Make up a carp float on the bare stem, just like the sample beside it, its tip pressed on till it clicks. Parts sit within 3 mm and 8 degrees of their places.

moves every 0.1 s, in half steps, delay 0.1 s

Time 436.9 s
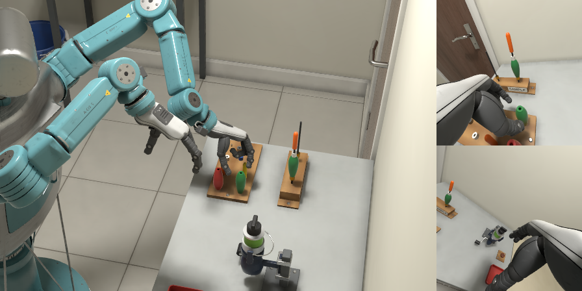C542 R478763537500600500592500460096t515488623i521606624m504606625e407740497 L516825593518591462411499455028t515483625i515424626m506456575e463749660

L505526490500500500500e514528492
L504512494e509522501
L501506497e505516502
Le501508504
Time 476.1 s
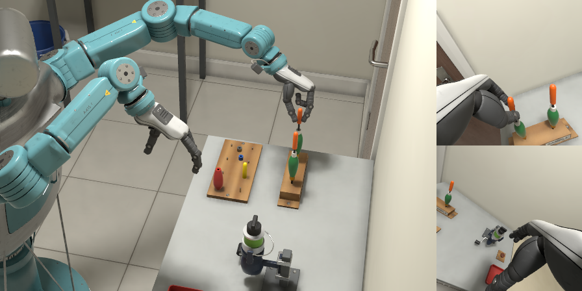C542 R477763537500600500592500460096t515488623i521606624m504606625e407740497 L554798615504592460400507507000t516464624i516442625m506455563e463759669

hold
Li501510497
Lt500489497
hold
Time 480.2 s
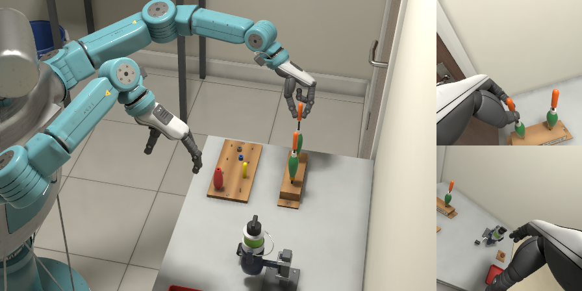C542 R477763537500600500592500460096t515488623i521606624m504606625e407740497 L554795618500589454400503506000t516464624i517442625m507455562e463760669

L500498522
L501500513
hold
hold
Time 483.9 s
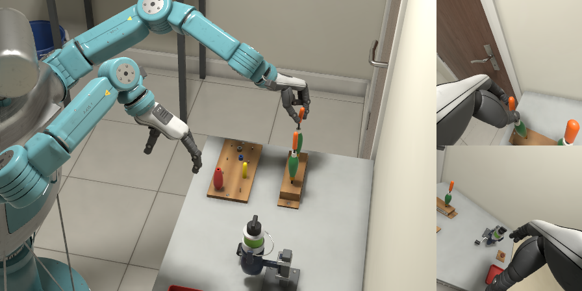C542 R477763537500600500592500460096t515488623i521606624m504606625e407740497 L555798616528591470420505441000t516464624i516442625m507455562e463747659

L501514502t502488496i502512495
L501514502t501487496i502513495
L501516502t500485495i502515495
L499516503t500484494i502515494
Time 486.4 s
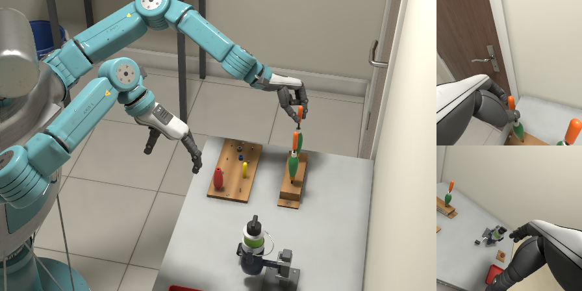C542 R477763537500600500592500460096t515488623i521606624m504606625e407740497 L554798617536585462420507440000t518463624i517443625m507455562e461748665

L498506501500500500500t498485494
hold
hold
L501506502
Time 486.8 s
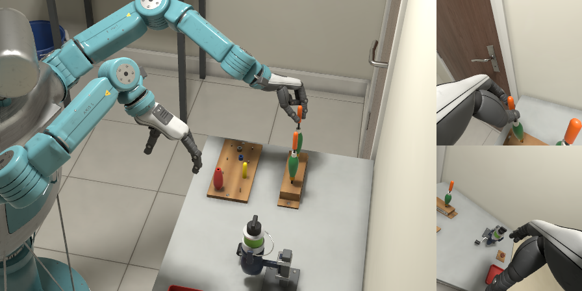C542 R477763537500600500592500460096t515488623i521606624m504606625e407740497 L554798617536585462420507441000t517462624i517443625m507455562e460748666

L501508502
hold
L501510502
L501512502
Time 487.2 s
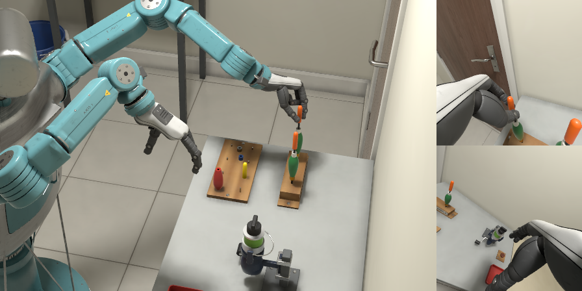C542 R477763537500600500592500460096t515488623i521606624m504606625e407740497 L554798617536585462420507441000t517462624i517443625m507455562e460748666

L501514502
L501514502
L501516502
L501518502
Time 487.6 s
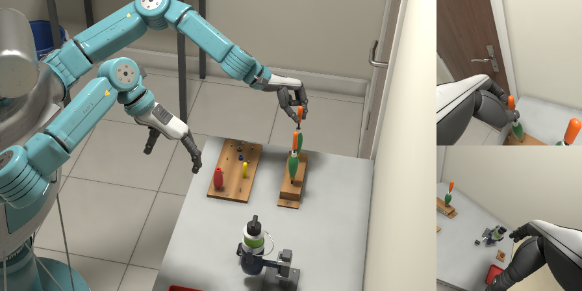C542 R477763537500600500592500460096t515488623i521606624m504606625e407740497 L554799616536585462420508441000t517462624i517443625m507455562e461749666

hold
hold
hold
hold
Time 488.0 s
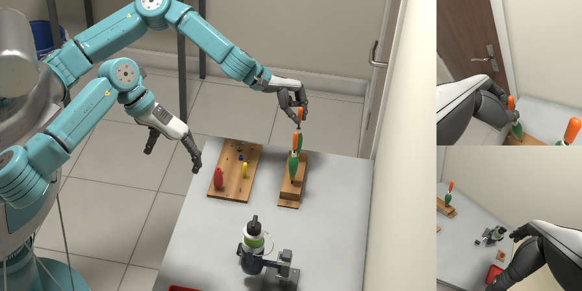C542 R477763537500600500592500460096t515488623i521606624m504606625e407740497 L554799616536585461420507441000t517462624i517443625m507455562e461749665

L501508504t499490496i501513495
Lt499497499i500504499
L499506503t500501500i500499500
L497498503t500501500i501498500
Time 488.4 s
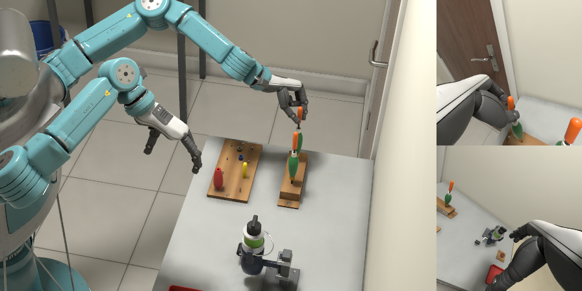C542 R477763537500600500592500460096t515488623i521606624m504606625e407740497 L554799616536585462420507441000t517463624i516442625m507455562e461749665

L498488505t500501500i500498500
L495468508t500502500i500498500
L493450509t500506500i500495500m500500502
L490446508t499512500i499491500m500503504
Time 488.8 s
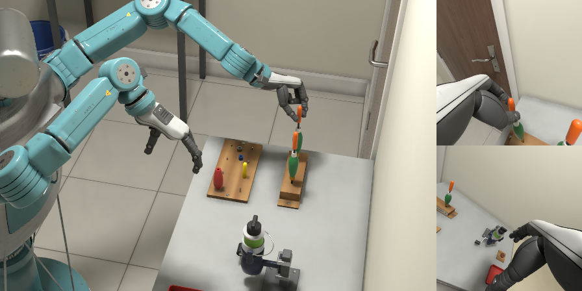C542 R478763537500600500592500460096t515488623i521606624m504606625e407740497 L554795618536585462420507440004t517466624i517439625m507455562e459747667

L492454507t499509500i499493500m500501506
L496468506m500500506
L497480503m500500506
Lt499501500m500500503
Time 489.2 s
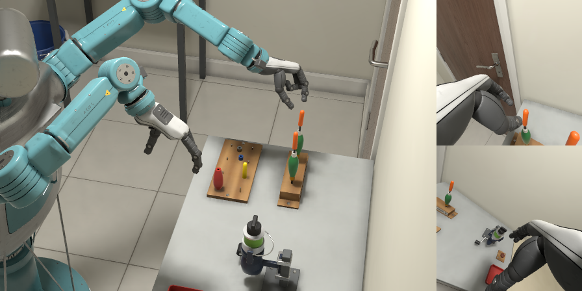C542 R477763537500600500592500460096t515488623i521606624m504606625e407740497 L552786619536585462420507441016t516475624i516431625m507456569e457744668

L500498500m500500502
L500500500m500500502
hold
Li499499500m500500502
Lt515493500i499489501m500501505
Lt539476493i500467497m498492530
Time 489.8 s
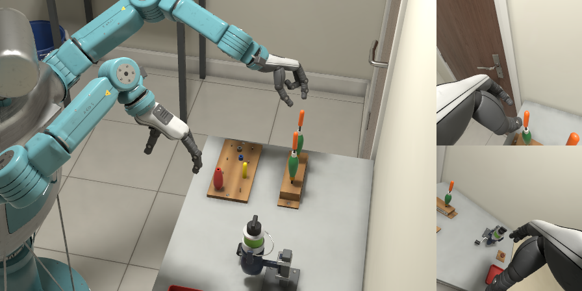C542 R478763537500600500592500460096t515488623i521606624m504606625e407740497 L552786619536585462420507441017t516476624i515430625m507457574e457744668

Lt550456478i507441483m496450551
Lt536443462i511442474m497404532
Lt502441456i509466480m500405500
Lt488460469i506486489m502443481
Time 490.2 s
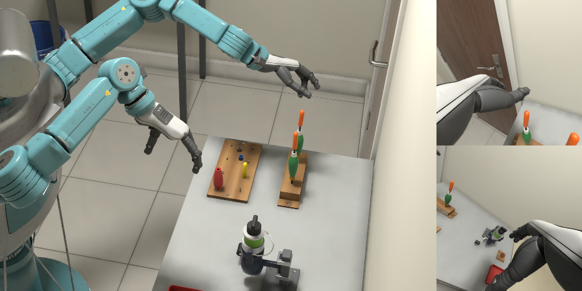C542 R478763537500600500592500460096t515488623i521606624m504606625e407740497 L552786619536585462420507441033t572425596i523367607m502387626e457744668

Lt488482486i503493492
Lt492495499m501491491
L502502499502500499500t496498500m500493493
L507508497508500499500m500495495
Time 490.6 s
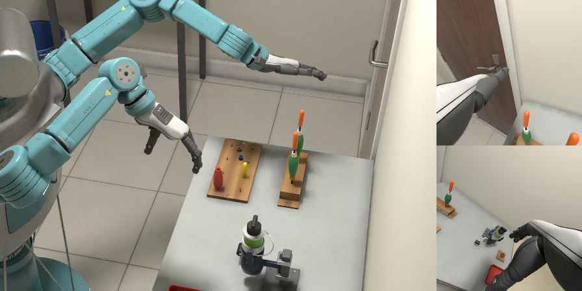C542 R478763537500600500592500460096t515488623i521606624m504606625e407740497 L552786619536585462420507441028t557397575i527358598m504350605e457744668

L517516494516500498500
L524526489527500498500
L528532485535500497500t501501500e525510448
L528534485537502496500e529518446
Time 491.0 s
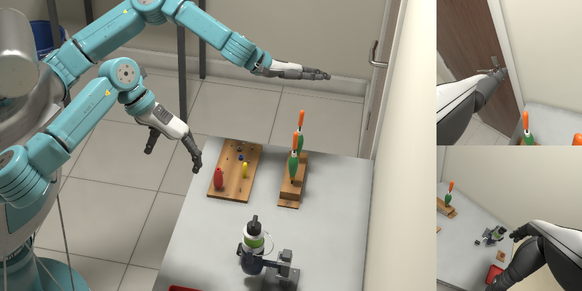C542 R478763537500600500592500460096t515488623i521606624m504606625e407740497 L556790618537589475420517443029t555396574i527357597m504347602e461745659

L529536487536502495500t500500501e529526448
L527538487536500495500e526530449
L527538486537500496500e527540449
Re500500500 L524538484539502496500e529560459
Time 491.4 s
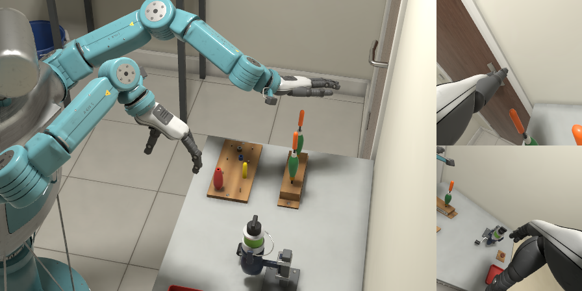C542 R478763537500600500592500460096t515488623i521606624m504606625e407740497 L562798616540592499420534450030t556396575i527357597m504347602e467751648

L522540485536502495500e529580474
L515540494526500496500e522574485
L508536499515500499500e514554492
L504522499e506528498
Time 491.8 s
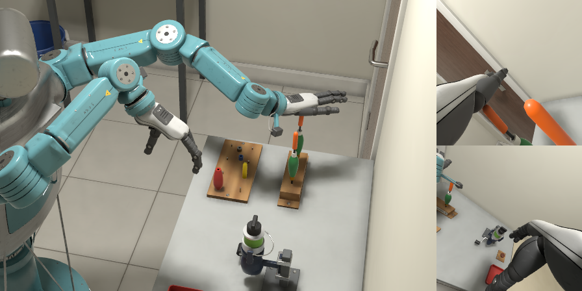C542 R478763537500600500592500460096t515488623i521606624m504606625e407740497 L566806615542589520421546460029t555396575i527357597m504347602e472765644

L500512500502500499500
L500506500
hold
hold
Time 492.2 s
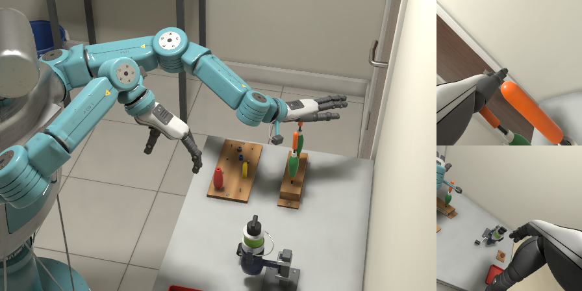C542 R478763537500600500592500460096t515488623i521606624m504606625e407740497 L566808615542588521421547461029t555396575i527357597m504347602e472767644

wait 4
L500500504
L499500509
L498500511
L498500511
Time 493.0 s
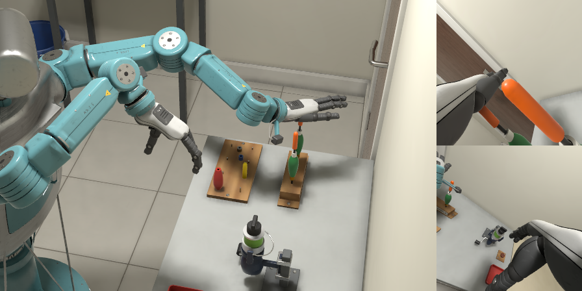C542 R478763537500600500592500460096t515488623i521606624m504606625e407740497 L566808616542588521421547461029t555396575i527357597m504347602e472767645

L500500511
L498500507
hold
hold
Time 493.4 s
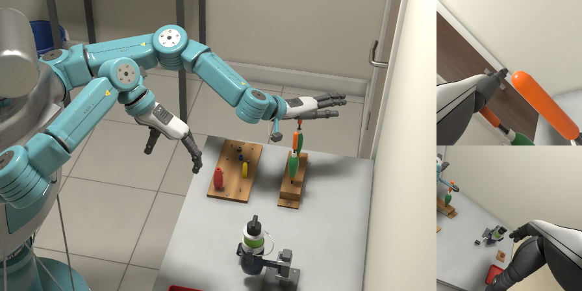C542 R478763537500600500592500460096t515488623i521606624m504606625e407740497 L565808618542588521421547461029t555396575i527357597m504347602e472766647

hold
L501504502
L501510504
L500514506
L500518504
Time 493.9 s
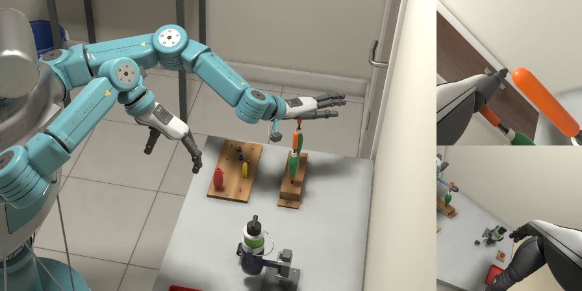C542 R477763537500600500592500460096t515488623i521606624m504606625e407740497 L566809618542588521421547461029t555396575i527357597m504347602e472767647

L501522502
L503524501
L503526503
L501526504
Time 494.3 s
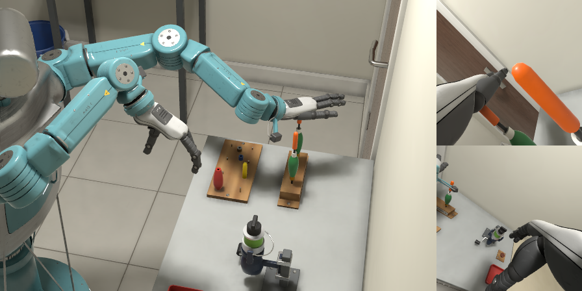C542 R477763537500600500592500460096t515488623i521606624m504606625e407740497 L565809618542588521421547461029t555396575i527357597m504347602e472767647

L501528504
hold
L503528503
hold
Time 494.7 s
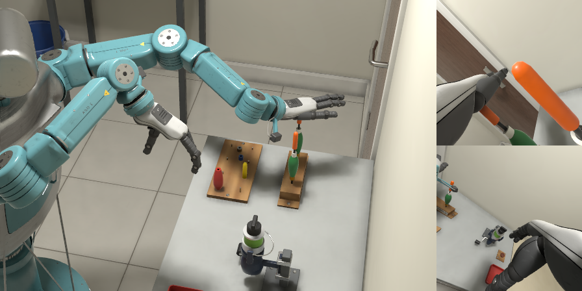C542 R477763537500600500592500460096t515488623i521606624m504606625e407740497 L565810618541589521421546460029t555396575i527357597m504347602e472767647

hold
L505530502
L505532502
L505536502
L506538504
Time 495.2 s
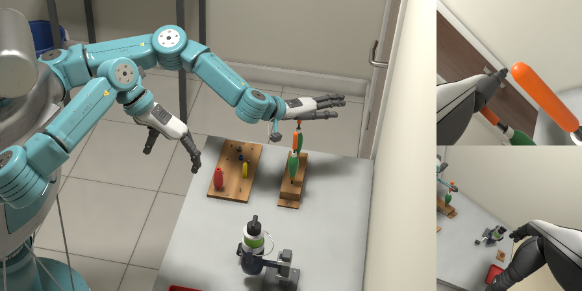C542 R477763537500600500592500460096t515488623i521606624m504606625e407740497 L565810618541589520421546460029t555396575i527357597m504347602e472767647

hold
L503540503
hold
hold
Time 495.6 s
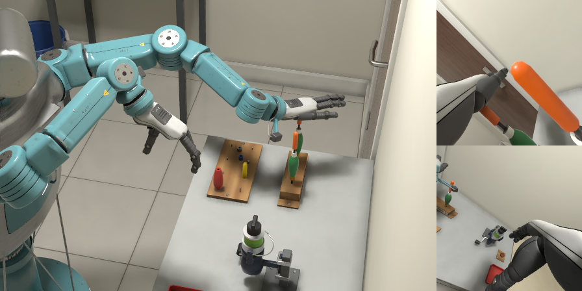C542 R477763537500600500592500460096t515488623i521606624m504606625e407740497 L565811618541589520420545460029t555396575i527357597m504347602e472768647

L505532502
L505536502
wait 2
L503508503
L503478501
